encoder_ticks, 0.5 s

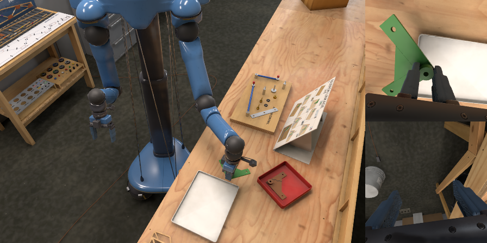R joints 0 -6 140 0 -113 18, 409 -214 170, 35 0 -94, 28 95 10, 94. L joints 18 38 70 0 -107 -138, 616 392 126, 1 0 -100, 87 -49 1, 25. Torso joints 838. Base. Camera 1324 206 1286, -67 -2 -74, 1 100 -3
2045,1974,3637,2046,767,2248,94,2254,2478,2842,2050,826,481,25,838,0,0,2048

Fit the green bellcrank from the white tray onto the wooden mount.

2035,1965,3652,2040,765,2255,94,2260,2470,2861,2052,816,475,0,838,-19,7,2112
